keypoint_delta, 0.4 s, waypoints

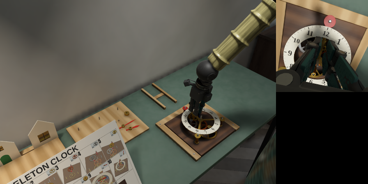R 246 813 841, -7 99 8, 80 1 60, 13. Base. Camera 918, -2 64 77, 100 3 0

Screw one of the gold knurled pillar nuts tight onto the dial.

R436472510471501481530500524 B500500500
